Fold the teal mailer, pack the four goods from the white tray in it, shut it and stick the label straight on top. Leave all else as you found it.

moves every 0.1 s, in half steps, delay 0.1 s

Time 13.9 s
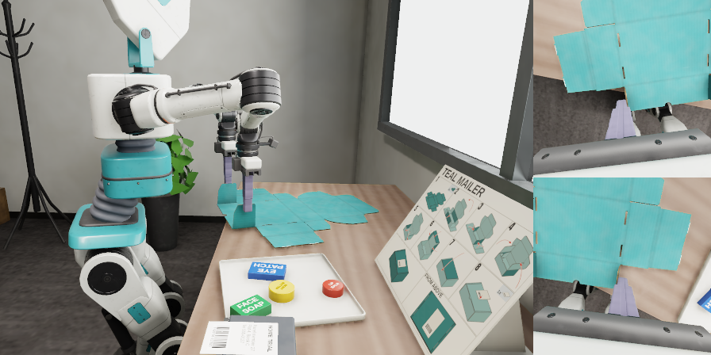C515 R483601528498600507531507405000e494510452 L464601585502600493531493405000e426523655

R486528550536500511500e493544466 L518526451464500489500
R489532541532500510500 L514532461470500488500
R490532529524500506500 L509532470476500491500
R492530520516500504500 L505530480484500494500
R496518510 L502520491493500499500
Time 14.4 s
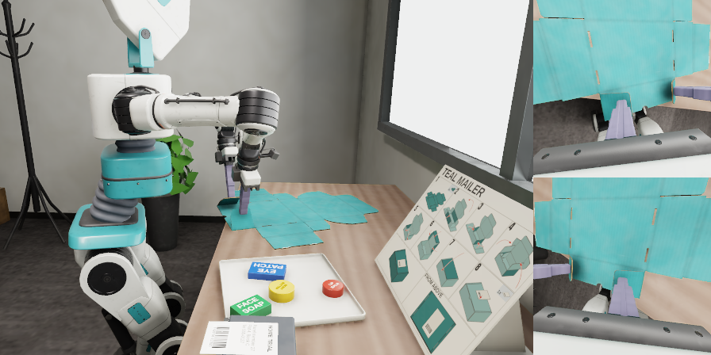C515 R480608539490594532529534411000e493519446 L468608575511594468529466411000e419531658

R506478484497500500500 L496480516503500503500
R514438458489500498500 L489438541511500502500e483456512
R521424448486500495500 L488422554516500504500e481442515
R529432451483500495500 L495430558519500506500
R552452455479500494500 L517452564520500508500
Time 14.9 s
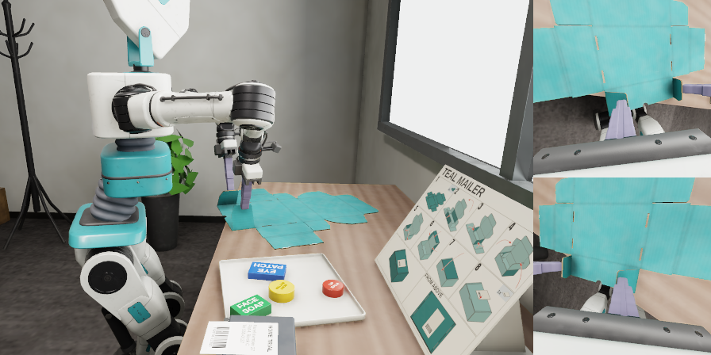C515 R482600533491595529530531410000e491514441 L466600581510595472530470409000e416525660

R576472462476500494500 L538472573522500509500
R588488467476500494500e510476528 L553488579524500509500
R595496471477500492500e513480536 L561496578524500509500
R595508476480500492500e516492542 L565508574521500506500
R593520485483500495500 L568520568516500504500
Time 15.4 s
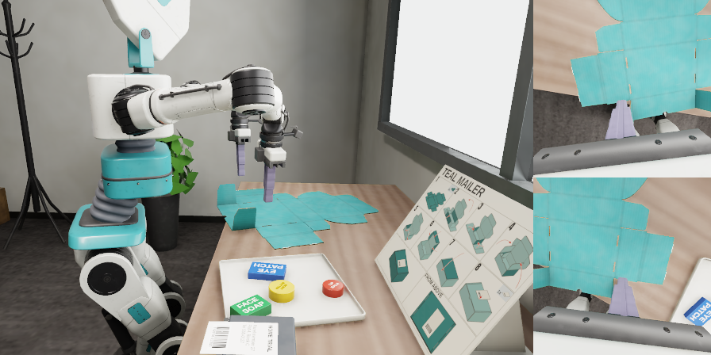C515 R503592523497600509531509405000e491507445 L477592601502600492531491405000e420519658

R590532494490500496500 L570532559510500501500
R588540499 L573542551506500500500
R586546504 L573546545e537516474
R587550506500500497500 L574550544
R582550508 L571550544
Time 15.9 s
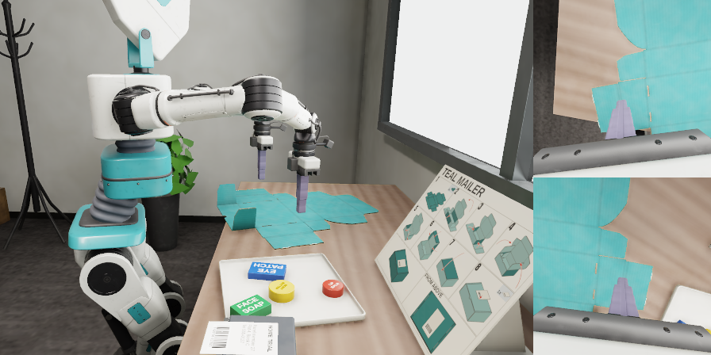C515 R527601521499600501531501405000e496513456 L496601617499600500531500405000e431522652

R575548507 L565548538
R555544505e507528542 L551542528
R534538504 L532538516
R517532505 L514534505
R504528504 L506530500
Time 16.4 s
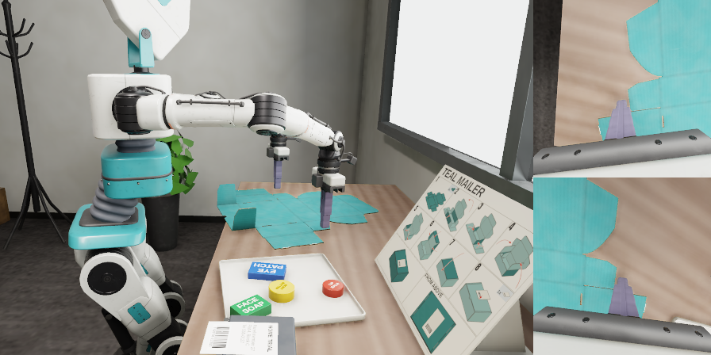C515 R545615523499600500531501405000e499524470 L511614627499600500531500405000e440530642

R500516503 L501516499
L500506500
R500502500
hold
R500502500 L501500499
R497502506 L503500494
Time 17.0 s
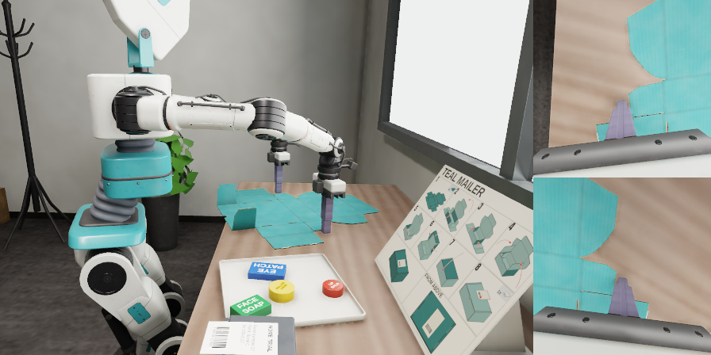C515 R545617523500600501531501405000e499525470 L511617626500600500531500405000e440531642

R496502510 L502502489
R494504516 L502502486
R494502516 L502502486
R495496512 L502494489
R495484512 L502482491
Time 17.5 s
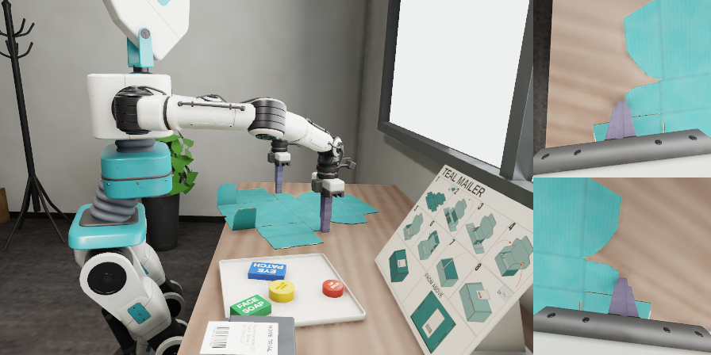C515 R545617525500600500531500405000e499525471 L512617624500600501532501405000e441531641

R495462517 L505462486
R494448521 L506450479
R493452526 L507452474e506474497
R491462527 L509462473e510474493
R493470526 L507470474e510482493
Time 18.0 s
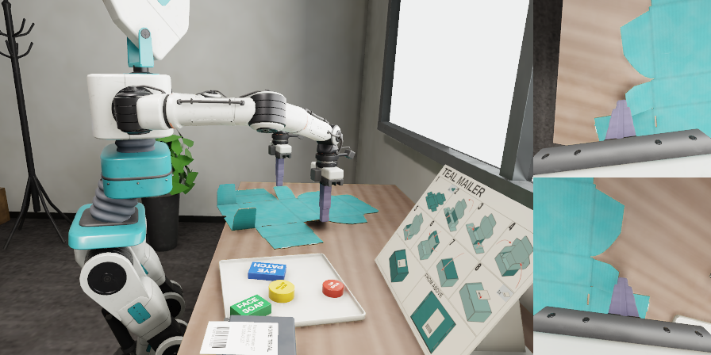C515 R544607528501600499531499405000e499519472 L513607622500600501532501405000e442525641

R494482519e500486508 L505484483
R504516490 L496516510
R513548463 L487548537
R512564457 L485562543
R509554470 L491554530
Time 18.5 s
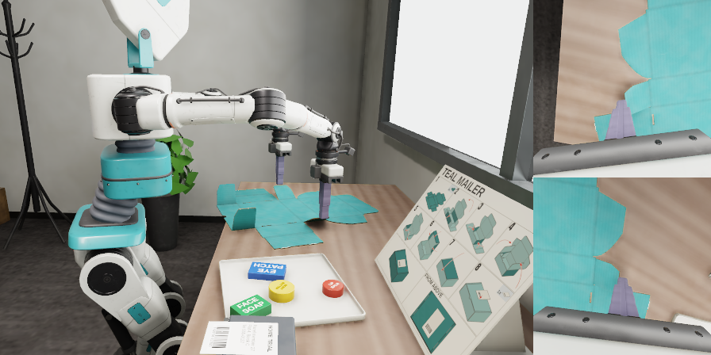C515 R545611525500600500531500405000e499522469 L511611624500600500531500405000e440529643

R500532500 L501532499
R494508527 L509510473
R491478533 L511478467
R491454527 L509454473
R486442542e501466520 L514442458
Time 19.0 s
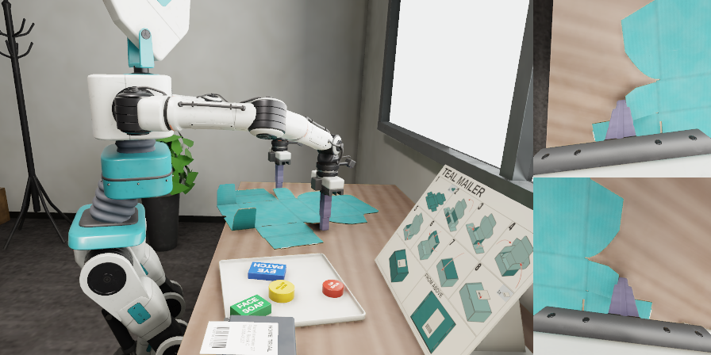C515 R544615526500600500531500405000e499524471 L512615623500600501532501405000e441530641

R481444553 L516444447e519468479
R479456565 L520454437
R477468569503500500500 L523468431497500500500
R479488565514500505500 L521488433486500495500
R483502560527500509500 L519504438473500491500
